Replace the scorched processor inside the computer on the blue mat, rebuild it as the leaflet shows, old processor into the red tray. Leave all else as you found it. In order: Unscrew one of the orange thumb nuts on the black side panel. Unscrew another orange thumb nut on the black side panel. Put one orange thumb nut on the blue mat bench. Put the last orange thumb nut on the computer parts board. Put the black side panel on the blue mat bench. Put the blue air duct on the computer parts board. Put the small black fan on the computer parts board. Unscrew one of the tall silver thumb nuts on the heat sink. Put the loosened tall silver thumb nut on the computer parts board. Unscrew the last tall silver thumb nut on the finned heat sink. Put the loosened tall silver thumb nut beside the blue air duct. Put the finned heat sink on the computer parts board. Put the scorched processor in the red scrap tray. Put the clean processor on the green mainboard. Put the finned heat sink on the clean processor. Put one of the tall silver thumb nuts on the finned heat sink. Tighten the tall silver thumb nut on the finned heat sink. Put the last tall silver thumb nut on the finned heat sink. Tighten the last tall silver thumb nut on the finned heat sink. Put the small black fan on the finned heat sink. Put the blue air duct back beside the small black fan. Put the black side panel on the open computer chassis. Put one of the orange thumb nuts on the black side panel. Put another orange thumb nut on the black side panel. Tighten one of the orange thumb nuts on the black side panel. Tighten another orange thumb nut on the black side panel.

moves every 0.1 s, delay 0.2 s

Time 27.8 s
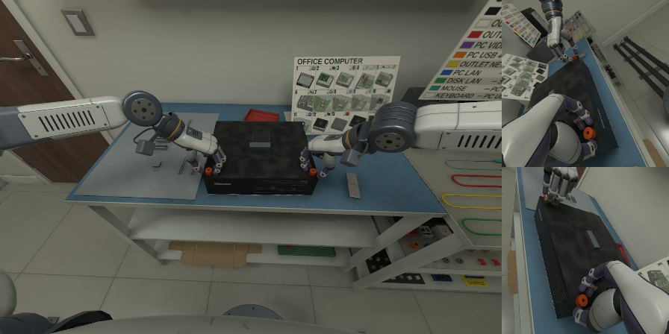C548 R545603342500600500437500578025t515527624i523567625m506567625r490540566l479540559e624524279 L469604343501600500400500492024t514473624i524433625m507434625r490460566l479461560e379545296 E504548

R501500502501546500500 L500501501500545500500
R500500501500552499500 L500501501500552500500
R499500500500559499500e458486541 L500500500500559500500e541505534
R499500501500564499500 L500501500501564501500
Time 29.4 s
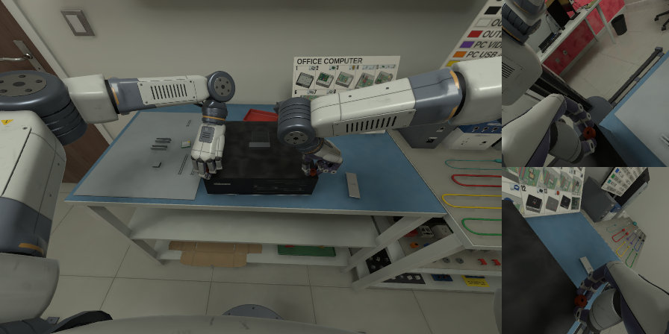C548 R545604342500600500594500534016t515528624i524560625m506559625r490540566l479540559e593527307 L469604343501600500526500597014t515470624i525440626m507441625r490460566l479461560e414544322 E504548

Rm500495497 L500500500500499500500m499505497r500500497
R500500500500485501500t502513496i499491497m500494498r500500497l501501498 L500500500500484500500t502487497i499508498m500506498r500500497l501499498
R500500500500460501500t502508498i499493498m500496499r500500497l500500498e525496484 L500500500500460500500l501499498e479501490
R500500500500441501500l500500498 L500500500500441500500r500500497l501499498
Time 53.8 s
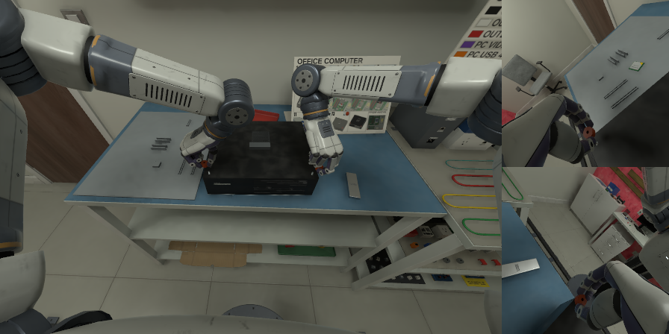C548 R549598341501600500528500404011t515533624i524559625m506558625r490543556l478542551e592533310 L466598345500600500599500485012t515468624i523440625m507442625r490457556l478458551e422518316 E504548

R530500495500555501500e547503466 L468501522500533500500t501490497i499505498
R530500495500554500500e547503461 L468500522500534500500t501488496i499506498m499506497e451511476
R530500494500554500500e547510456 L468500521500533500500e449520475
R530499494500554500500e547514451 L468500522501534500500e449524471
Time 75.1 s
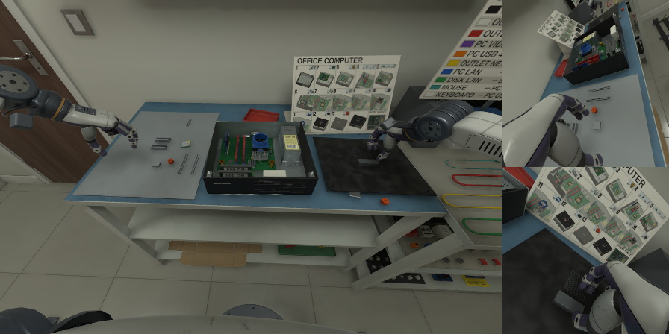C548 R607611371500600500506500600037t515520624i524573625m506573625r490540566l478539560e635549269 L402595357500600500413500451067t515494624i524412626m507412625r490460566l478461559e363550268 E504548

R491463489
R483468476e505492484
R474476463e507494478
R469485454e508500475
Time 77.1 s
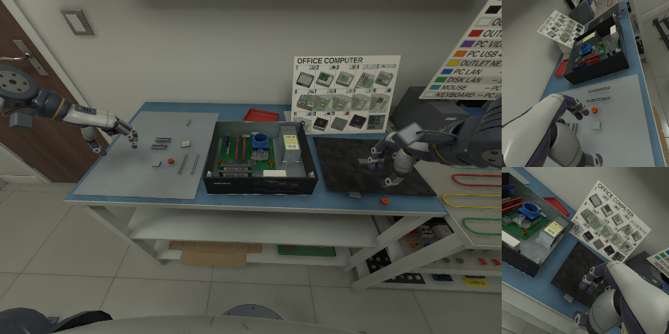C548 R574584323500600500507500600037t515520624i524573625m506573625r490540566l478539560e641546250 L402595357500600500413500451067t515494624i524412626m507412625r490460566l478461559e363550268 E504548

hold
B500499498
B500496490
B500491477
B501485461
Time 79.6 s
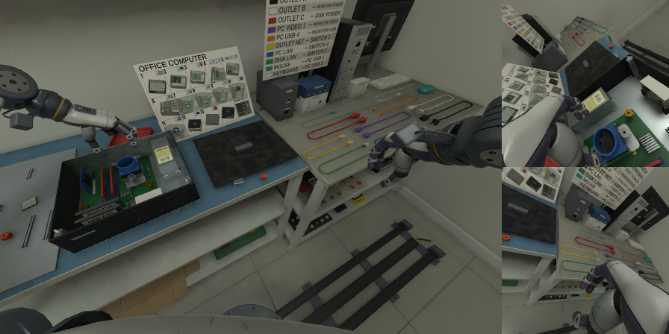C548 R574584323500600500507500600037t515520624i524573625m506573625r490540566l478539560e640546250 L402595356500600500413500451067t515494624i524412626m507412625r490460566l478461559e363550268 E504548

E532500
E565500
E598500
E619500
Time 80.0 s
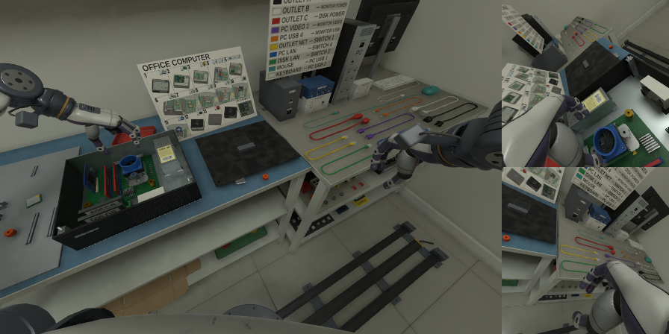C548 R577584320500600500510500599037t515520624i524573625m506573625r490540566l478539560e641546245 L406595360500600500411500454067t515494624i524412626m507412625r490460566l478461559e364550272 E506548

E621500
E605500
E572500
hold
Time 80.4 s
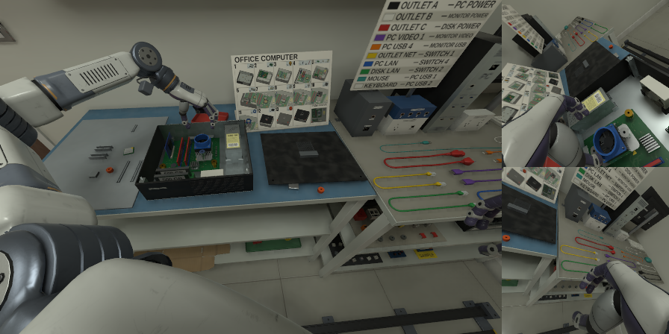C548 R606584280500600500551500586037t515520624i524573625m506573625r490540566l478539560e632546185 L467595388500600500400500495067t515494624i524412626m507412625r490460566l478461559e393550326 E531548

hold
hold
hold
hold
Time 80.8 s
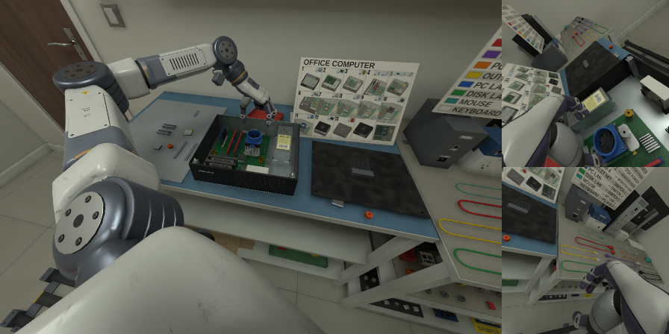C548 R614584253500600500570500571037t515520624i524573625m506573625r490540566l478539560e616546155 L506595391500600500402500520067t515494624i524412626m507412625r490460566l478461559e418550350 E545548

hold
L498514500
L495528499
R500500501 L495535498
L497530499500499500500
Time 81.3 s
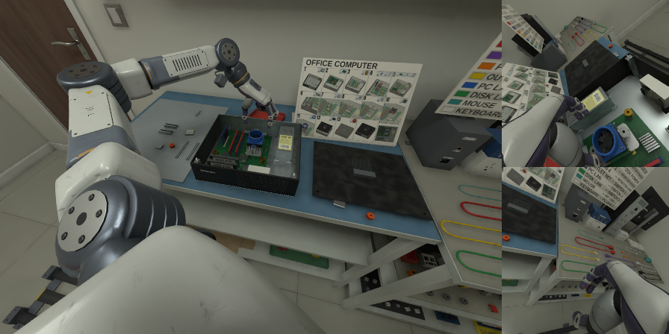C548 R614584253500600500571500571037t515520624i524573625m506573625r490540566l478539560e616546154 L506598391500600500402500520067t515494624i524412626m507412625r490460566l478461559e419550350 E545548

L499521500
L499513500t500494500i500504499m500506500
L500506500t500488500i500510499m500512500
Lt500488500i500511500m500512501
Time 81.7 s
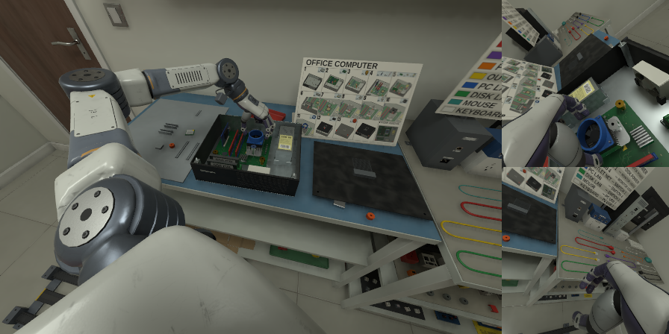C548 R614584253500600500571500571037t515520624i524573625m506573625r490540566l478539560e616546154 L505609391500600500402500520066t515494624i524412626m507412625r490460566l478461559e418552349 E545548

L500500500t500489500i500512500m500512500
Lt500501500i499500500m500499500
Lt500496499i499500500m500500499r500500499l501500499
Lt501490499i499501500m499502499r500500497l501499497
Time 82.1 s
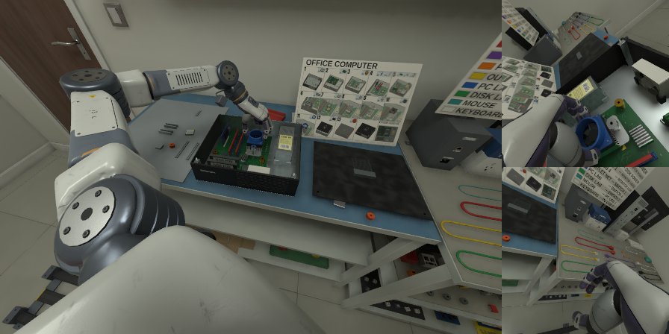C548 R614584253500600500571500571037t515520624i524573625m506573625r490540566l478539560e616546154 L505610391500600500402500520047t515486625i524423626m507424626r490460566l478461559e418553350 E545548

Lt501489499i500504500m499504499
Lt501488499i500507499m500507499r500500497
Li500508499m500508499r500500497l500500498
Ll500500498
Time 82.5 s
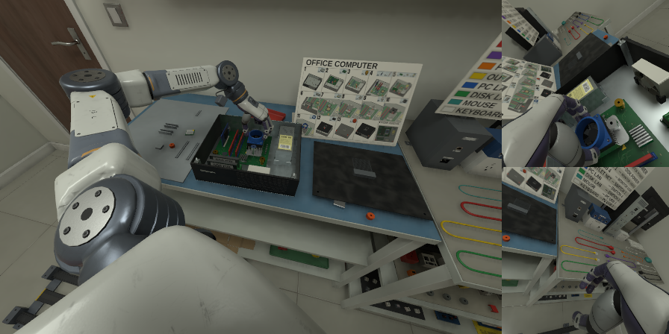C548 R614584253500600500571500571037t515520624i524573625m506573625r490540566l478539560e616546154 L505610391500600500402500520047t515484624i524422626m506422625r490460563l479460557e418553350 E545548

Lt500488498r500500497l500499498
Li499506499m500506498r500500497l500499498
hold
Lr500499497l500499498
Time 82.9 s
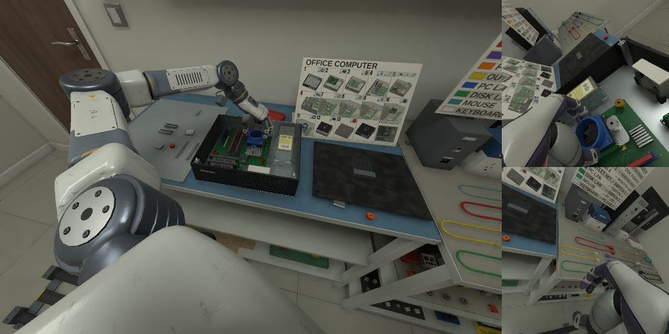C548 R614584253500600500571500571037t515520624i524573625m506573625r490540566l478539560e616546154 L505610391500600500402500520046t515484625i524423625m506424626r490460560l479460554e418553350 E545548

hold
hold
L500494500t501487498r499499499l500499499
L500487500
L500477500
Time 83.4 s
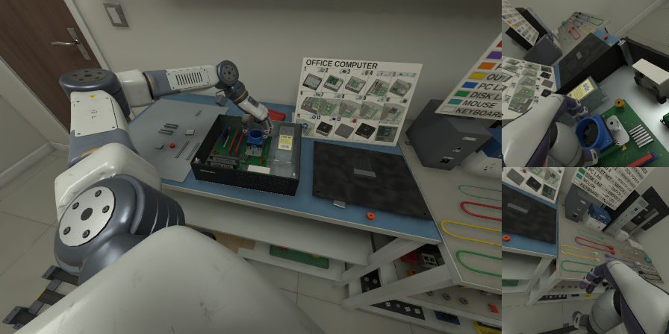C548 R614584253500600500571500571037t515520624i524573625m506573625r490540566l478539560e616546154 L505610391500600500402500520046t515484624i524423625m506424625r491459557l478459552e418553350 E545548

L497471502500498500500m500506499r500499499
L485473514500487500500
L470479529500475500500
L457490540499464500500
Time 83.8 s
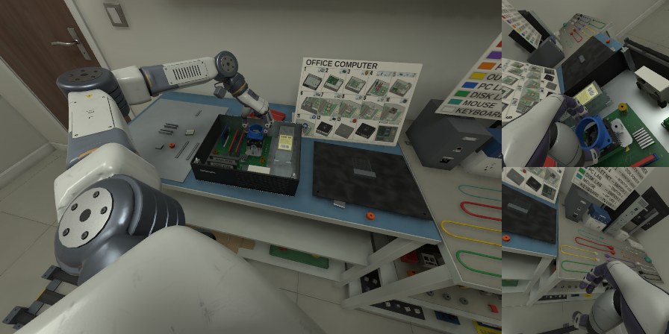C548 R614584253500600500571500571037t515520624i524573625m506573625r490540566l478539560e616546154 L505602391500600500402500519046t515484624i524423625m506423625r490458556l478458551e417552349 E545548

L452496545500459500500
L450500546500457500500
L450500548500456500500
L449501548500456501500
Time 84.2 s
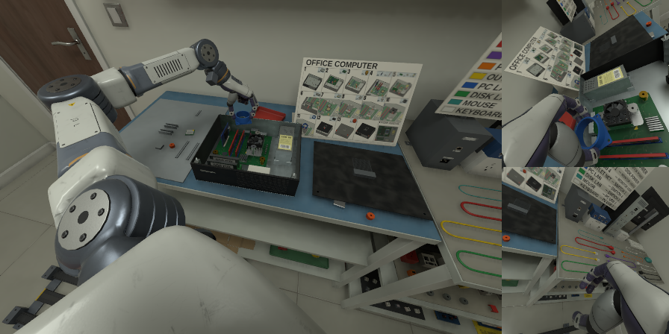C548 R614584253500600500571500571037t515520624i524573625m506573625r490540566l478539560e616546154 L490597405500600499403500476046t515484624i524423625m506423625r490457556l478458551e410555344 E545548

L450501548500456501500
L450501548500456501500
L452503547501457501500
L461515538501465501500
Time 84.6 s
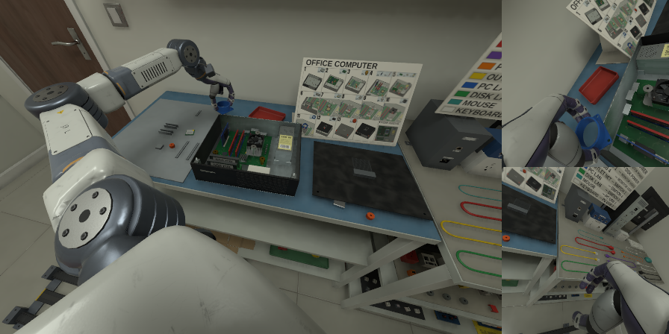C548 R614584253500600500571500571037t515520624i524573625m506573625r490540566l478539560e616546154 L470597423501600499433499426046t515484624i524423625m506423625r490457556l478458551e406557340 E545548

L472529528501475501500
L485540515501486501500
L494544506
L499546501
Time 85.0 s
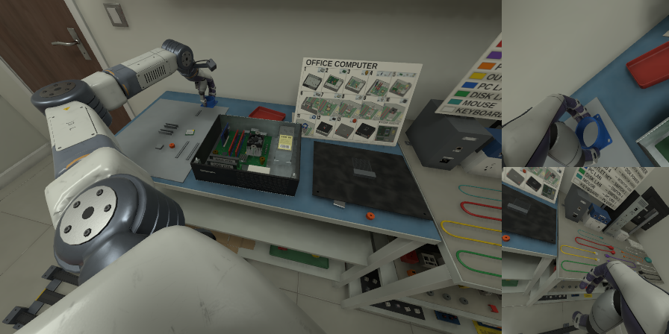C548 R614584253500600500571500571037t515520624i524573625m506573625r490540566l478539560e616546154 L454602438501600499475499403046t515484624i524423625m506423625r490457556l478458551e408556342 E545548

L501543500
L501530499
L501515499500500500500
L500507499
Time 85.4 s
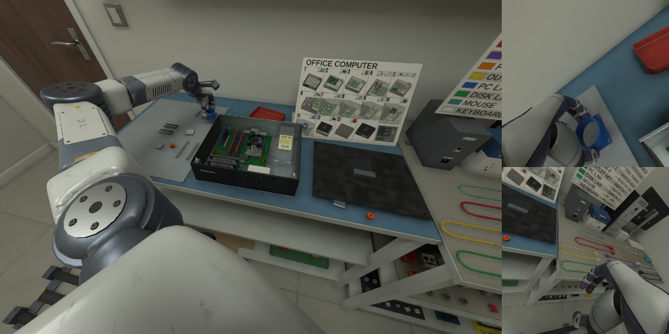C548 R614584253500600500571500571037t515520624i524573625m506573625r490540566l478539560e616546154 L453619440500600500480500402046t515484624i524423625m506423625r490457556l478458551e410557344 E545548

L500505500
hold
hold
L500501500
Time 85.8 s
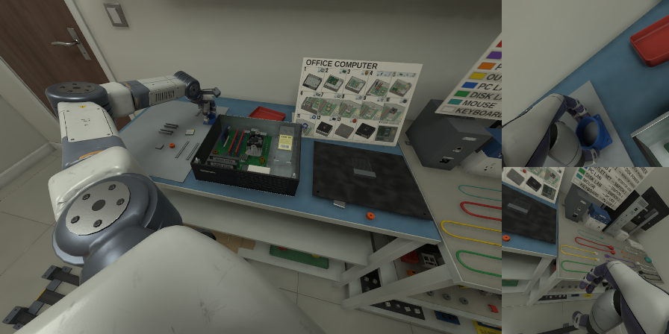C548 R614584253500600500571500571037t515520624i524573625m506573625r490540566l478539560e616546154 L453624440500600500480500402046t515484624i524423625m506423625r490457556l478458551e411557344 E545548

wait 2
Lt500494500i500503500m500503500
Lt500501500i500501500m500501500
R500500500 Lt500502500i500498500m500498500
Lt500504500i500496500m500496500
Lt500509500i500489500m500489500r500501502l500501501
Li500491500r500503503l501503503
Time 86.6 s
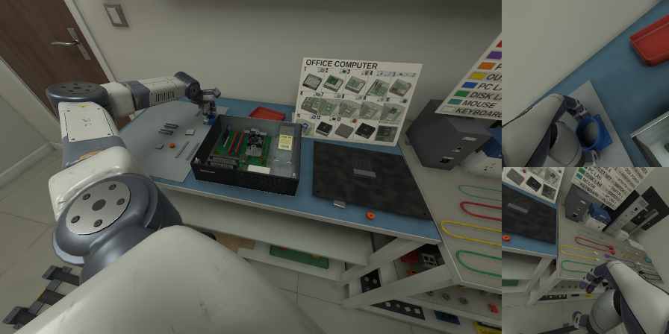C548 R614584253500600500571500571037t515520624i524573625m506573625r490540566l478539560e616546154 L453624440500600500480500402050t515487624i524422625m506422625r490457556l478458551e411557344 E545548

Lt500505500i500495500m500494500r500502506l500502503
Lr500501504l501502505
Lr500500503l500501504
Lr500500502l501501504
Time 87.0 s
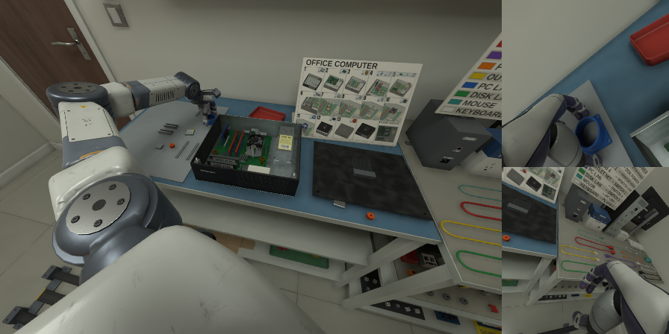C548 R614584253500600500571500571037t515520624i524573625m506573625r490540566l478539560e616546154 L453624440500600500480500402067t515494625i524413625m506413625r490460560l478460554e411557344 E545548

Lr500500502
Lr500500502
Lr500500502l500500501
Lr500500502
Lr500500502
L500499500t500502500i500498500m500498500
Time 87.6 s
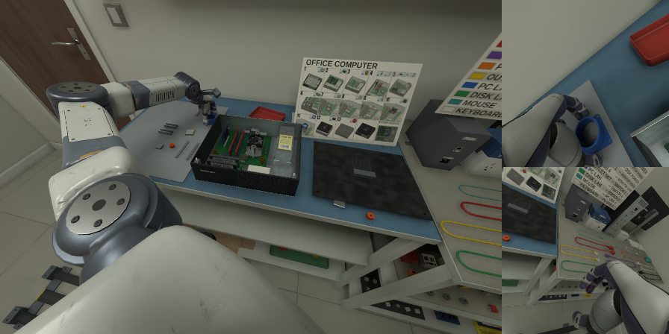C548 R614584253500600500571500571037t515520624i524573625m506573625r490540566l478539560e616546154 L453624440500600500480500402067t515494624i524413625m506413625r490460565l479461559e411557344 E545548

L500493500
L500484500
L500472500
L500463500
L500457500
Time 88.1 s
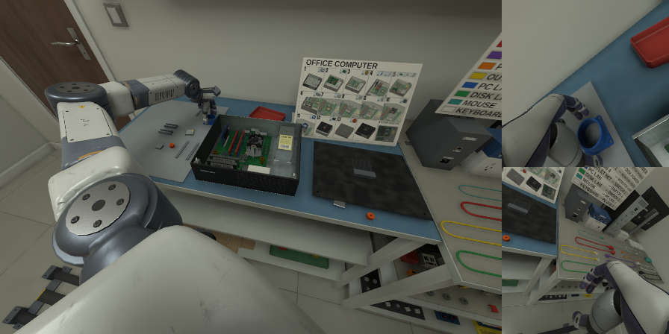C548 R614584253500600500571500571037t515520624i524573625m506573625r490540566l478539560e616546154 L453622440500600500480500402070t515496625i524411625m506411625r490460566l479461559e410557344 E545548

L502456498500502500500
L510460490500509500500
L521467480500518500500
L534479468500530500500
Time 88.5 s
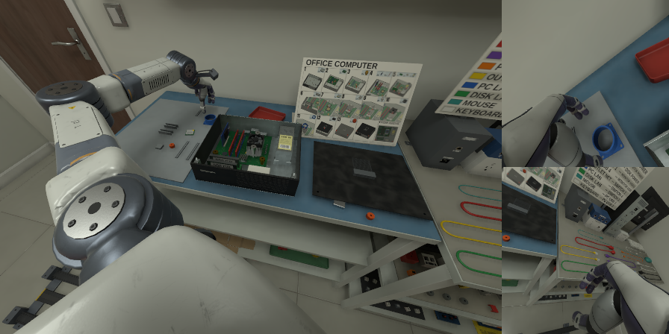C548 R614584253500600500571500571037t515520624i524573625m506573625r490540566l478539560e616546154 L453606440500600500479500402070t515496625i524411625m506411625r490460566l479461559e409556343 E545548

L543491459500538500500
L548499454499542500500
L549500454499543500500
L550501453499543500500
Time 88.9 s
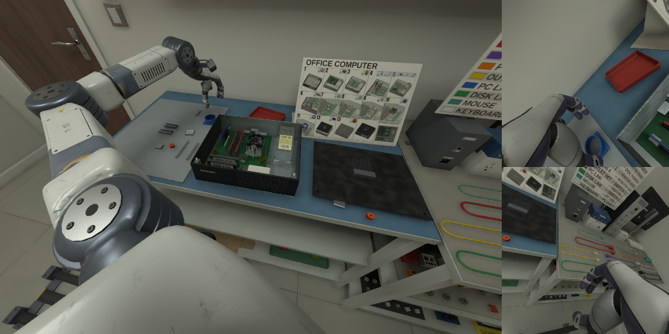C548 R614584253500600500571500571037t515520624i524573625m506573625r490540566l478539560e616546154 L465596429500600500447500415070t515496625i524411625m506411625r490460566l479461559e406556340 E545548

L549500454500542499500
L549501453499542499500
L549502454499543499500
Re499500500 L546508457499540500500e522494518
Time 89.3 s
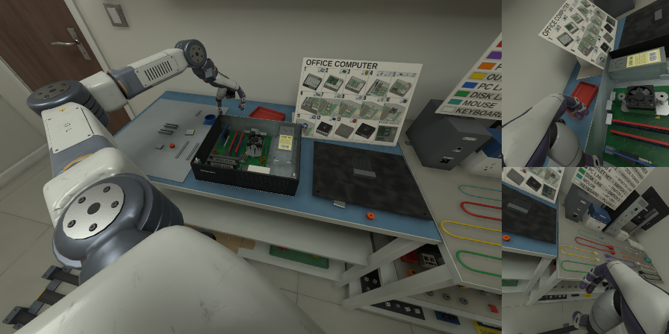C548 R614584253500600500571500571037t515520624i524573625m506573625r490540566l478539560e616546154 L483596411500600500409500458070t515496625i524411625m506411625r490460566l479461559e407556341 E545548

L540516463499534500500
L526524476500522500500
L512530488499511500500
L503523497
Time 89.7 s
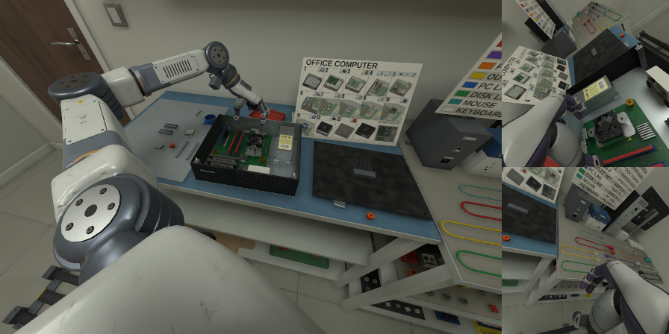C548 R614584253500600500571500571037t515520624i524573625m506573625r490540566l478539560e616546154 L501599394500600500401500510070t515496625i524411625m506411625r490460566l479461559e415554348 E545548

hold
hold
hold
hold
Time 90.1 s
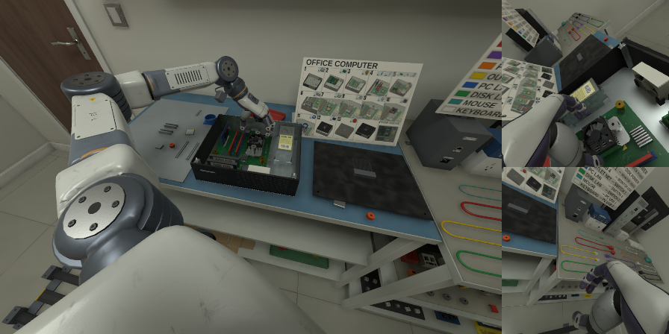C548 R614584253500600500571500571037t515520624i524573625m506573625r490540566l478539560e616546154 L505607391500600500402500520070t515496625i524411625m506411625r490460566l479461559e418554349 E545548

hold
L500509500
L501517500501499499500
L501519500
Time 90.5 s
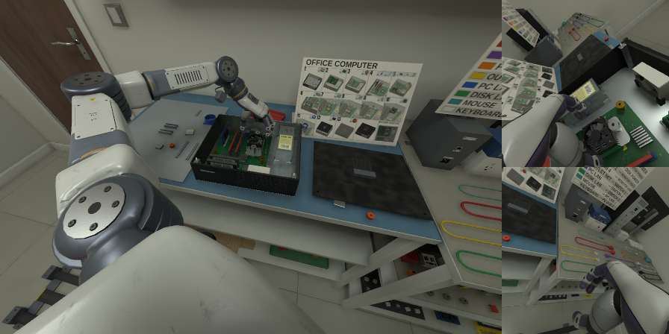C548 R614584253500600500571500571037t515520624i524573625m506573625r490540566l478539560e616546154 L505607391500600500402500520070t515496625i524411625m506411625r490460566l479461559e418554349 E545548

L500515500
L500510500
L500508499t500495500i500506500m500506500
Lt500488500i500512500m500512500
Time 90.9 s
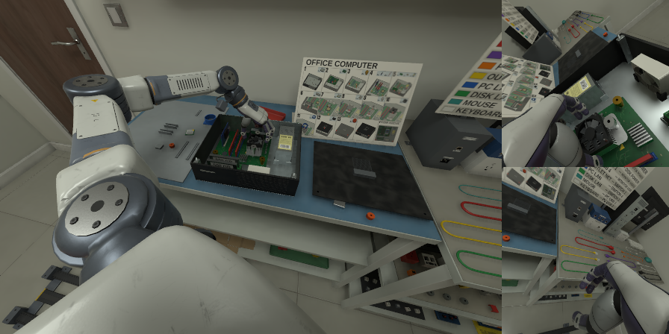C548 R614584253500600500571500571037t515520624i524573625m506573625r490540566l478539560e616546154 L505614391501600500402501519070t515496625i524411625m506411625r490460566l479461559e417555349 E545548

L500501500i500512500m500512500
Lt500489500i500512500m500512500
Lt501499500i499500500m500500499
Lt501494500i499501500m500501499r500500499l500499499
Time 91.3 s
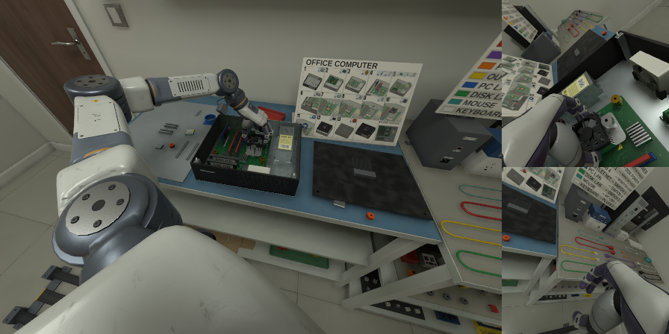C548 R614584253500600500571500571037t515520624i524573625m506573625r490540566l478539560e616546154 L505615391501600500402501519055t515489625i524420626m506420626r490460566l479461559e418556349 E545548

Lt501488499i499503499m500503498r500500497l501500497
Ll501499497
Lt500488499i500507499m500506499r500500497
Lm500507499r500500497l501500498
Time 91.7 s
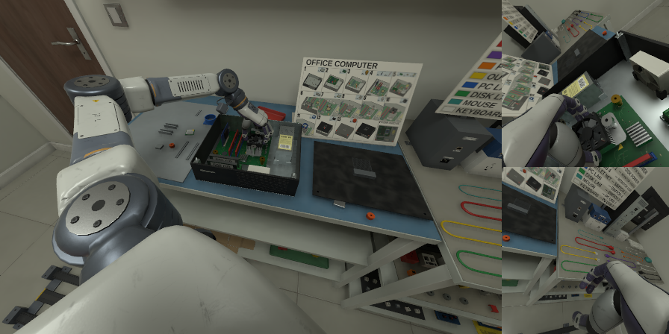C548 R614584253500600500571500571037t515520624i524573625m506573625r490540566l478539560e616546154 L505615391501600500402501519054t515489625i524420626m507419625r490460564l479461557e418556349 E545548

Ll500500498
Lr500500497l500500498
hold
Lr500499497l500499498
hold
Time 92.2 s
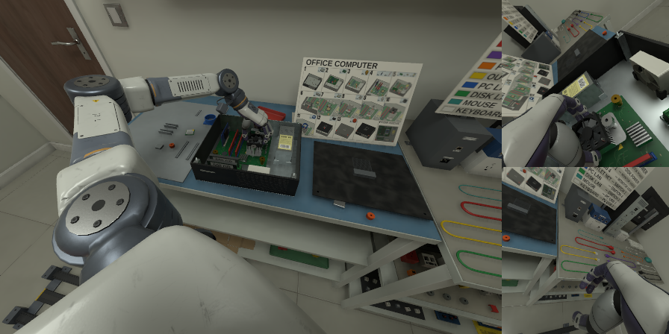C548 R614584253500600500571500571037t515520624i524573625m506573625r490540566l478539560e616546154 L505615391501600500402501519054t515488625i524420625m507420625r490460560l479460554e418556349 E545548

hold
L500495500r500499498l500499498
L500488500
L500478500
L499471500r499499499
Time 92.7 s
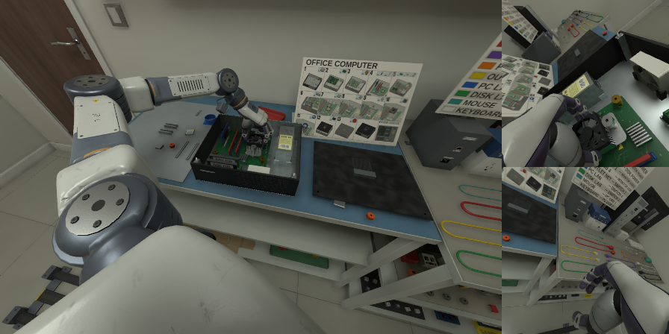C548 R614584253500600500571500571037t515520624i524573625m506573625r490540566l478539560e616546154 L505614391501600500402501519054t515488625i524420625m507420625r490459557l479459552e418556349 E545548

L493465499499498500500
L483464499499496500500
L463474498500491500500
L445487497500486500500
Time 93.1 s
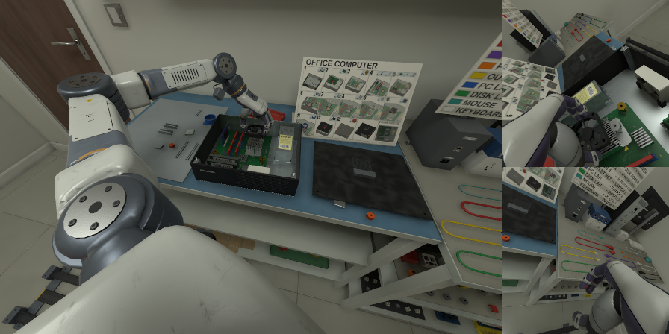C548 R614584253500600500571500571037t515520624i524573625m506573625r490540566l478539560e616546154 L503602391501600500402501517054t515488625i524420625m507420625r490458556l478459551e416555349 E545548

L435497495500483501500
L433499495499482501500e460515455
L434500495499482500500e464518454
L435500495499482500500
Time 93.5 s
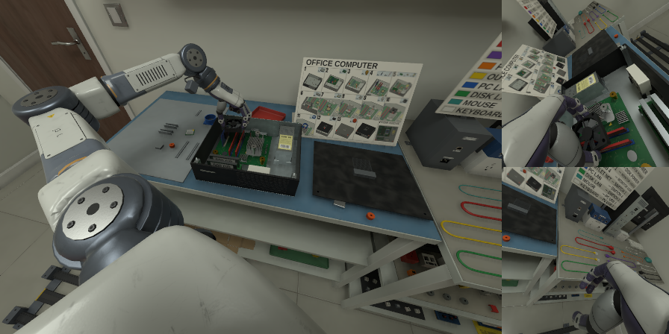C548 R614584253500600500571500571037t515520624i524573625m506573625r490540566l478539560e616546154 L482597389500600500400500498054t515488625i524420625m507420625r490458556l478459551e403557337 E545548

L434501495500483501500
L433500495500483501500
L432500496500482500500
L433500496499482500500
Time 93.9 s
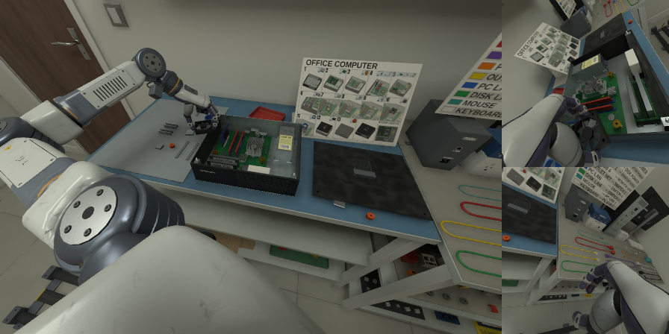C548 R614584253500600500571500571037t515520624i524573625m506573625r490540566l478539560e616546154 L456598387500600500403500475054t515488625i524420625m507420625r490458556l478459551e390563319 E545548

L433500495499482501500e488509462
L434500495500483501500
L433500496500482501500
L434500496500482501500
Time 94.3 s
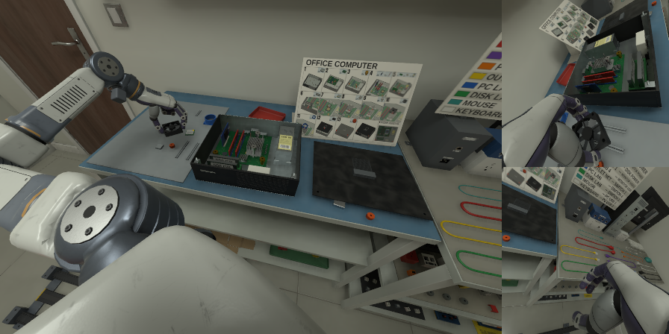C548 R614584253500600500571500571037t515520624i524573625m506573625r490540566l478539560e616546154 L430598385501600500413500451054t515488625i524420625m507420625r490458556l478459551e383566303 E545548

L434502495500482501500
L437507495500484500500
L452520497500488500500
L472533498500492501500e501513491
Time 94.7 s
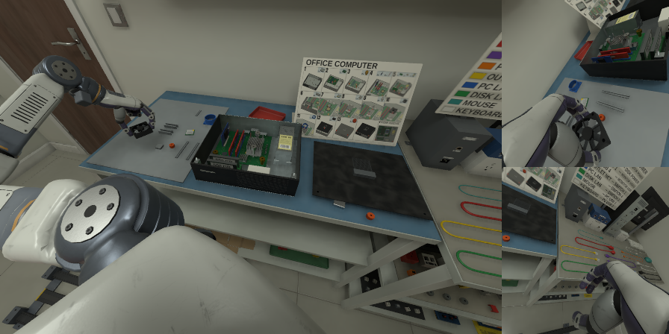C548 R614584253500600500571500571037t515520624i524573625m506573625r490540566l478539560e616546154 L403598383500600500427500432054t515488625i524420625m507420625r490458556l478459551e381568291 E545548

L488541500
L497543500
L500542500
L500539499500500500500
